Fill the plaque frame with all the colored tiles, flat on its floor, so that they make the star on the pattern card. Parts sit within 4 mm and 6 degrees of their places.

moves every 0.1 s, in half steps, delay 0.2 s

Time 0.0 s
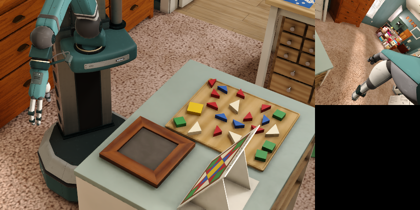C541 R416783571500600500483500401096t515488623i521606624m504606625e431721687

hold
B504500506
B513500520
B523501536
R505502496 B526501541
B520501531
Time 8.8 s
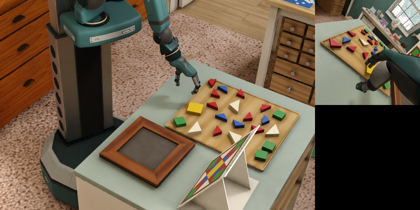C541 R540824657500600500583500444061t515509625i524585625m507585625e487690688

hold
hold
R503506497502500506500
R503516495506500510500
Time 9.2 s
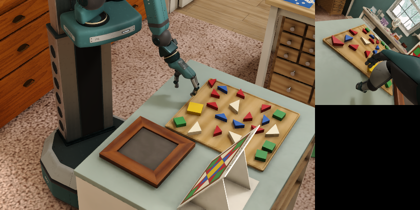C541 R540825657500600500583500444061t515509625i524585625m507585625e487690688

R503526495510500515500
R503530495512500516500
R502526496509500513500
R500520497505500509500
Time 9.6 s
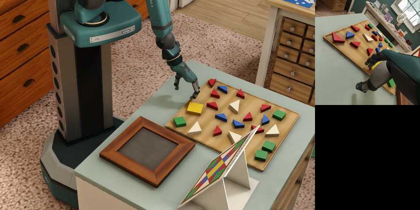C541 R540830656489599507582513444061t515509625i524585625m507585625e490693686

R497510500
R494504505
R490504506
R488504508
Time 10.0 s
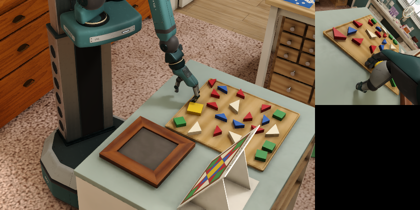C541 R540832656487599508582515444062t515509625i524586625m507585625e491695685

R485504510i500497500
R482504513
R476504515i500495501
R470504521503500503500
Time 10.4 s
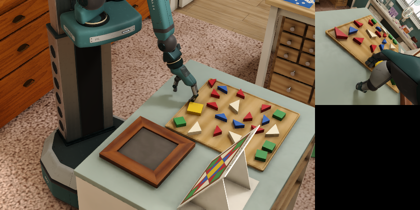C541 R538832658488599508582514444065t515509625i524588625m507589625e491694685

R464508523i500495501m500493501
R461508526i500492500m499489500
R458508528505500506500i499490500m499487500
R458508528i499489500m499485500
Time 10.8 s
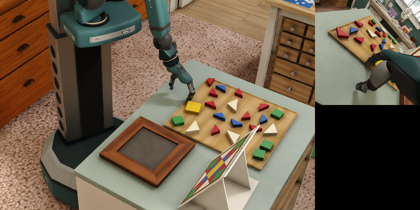C541 R533831661489599508582514444068t515508625i524590626m507593625e489692686

R461508529i499490500m499485500
R461508529i500491499m499485499
R458508528504500507500i500492499m500486499
R458508528m500487499
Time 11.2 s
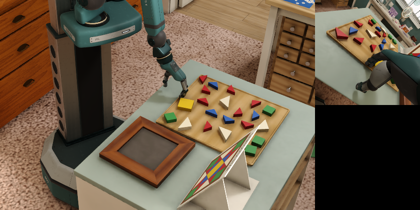C541 R526831666488599508582515444062t515508625i523584625m506587625e487690688

R461506529505500506500m500488499
R461506529
R466506525i500497500
R472506519504500505500
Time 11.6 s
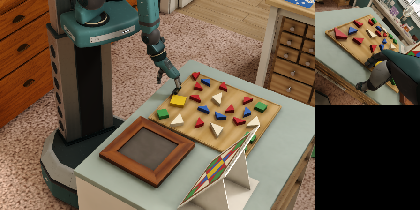C541 R520831670486599509582516445060t515508625i524582625m506585625e485689689

R488504511i500498501
R500498503i500499501
R503480500501500502500
R504460499499500498500i500501500
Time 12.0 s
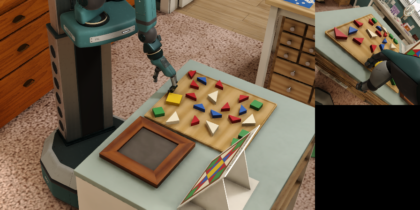C541 R519831671485598510581518445059t515508625i524581626m506583626e485688689

R503452497i500503500m500499499
R503460497499500498500i500504500m500508501
R503478497499500498500m500509501
Rm500507501
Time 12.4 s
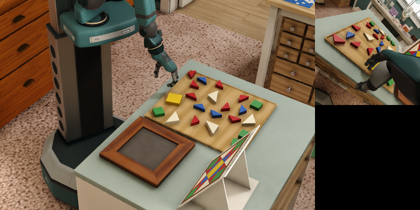C541 R520822670487599509582516445059t515508625i524584626m506580625e478683694

hold
R500500500
R502498499t500506500i500496500m500495500
R509488495t500510500i500490500m500490500
R521480487t500505500i500499500m500498500
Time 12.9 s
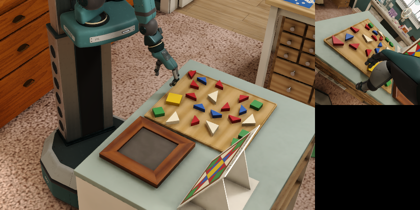C541 R520822670487599509582516445060t515509625i524584626m506584626e477682695

R550482469499502496500t501516498i499494499m500492498
R581490450499504493500t500500499i500498500m500499500
R603498439499504493500t500511498i500490498m500492498
R609500433498504491500t499497501i501498500m500499501
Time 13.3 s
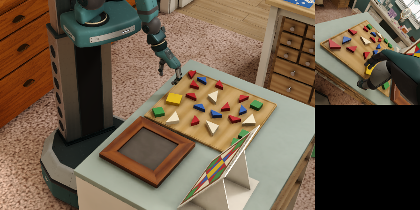C541 R529819664489599508581513443039t516522624i523577625m506576625e478683694

R611498432498504491500t500508499i500497499m500496499
R611500432498504491500t500496501i500502501m500502501
R611500432498504489500
R611500432498506489500
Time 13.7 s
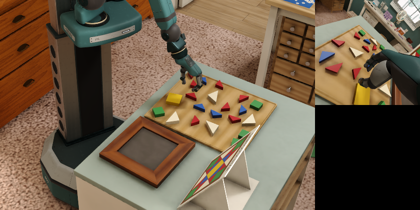C541 R552819651494600508580509441034t516524624i524573625m506573625e488691688

R612500431498506489500
R612500431496504490500
R611500432496504490500
R609502433499504490500
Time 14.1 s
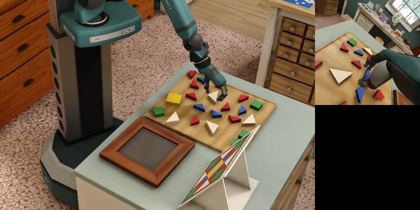C541 R576819637501600507579504438040t515520624i524575626m506575625e498703682

R603514436498504491500
R592524444498502491500
R565528459
R540524476499502496500
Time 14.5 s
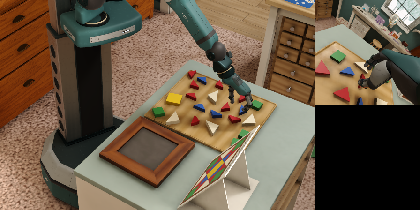C541 R597821624506600507577500436040t515520624i524575626m506575625e508720676

R518514487
R506506495
hold
hold
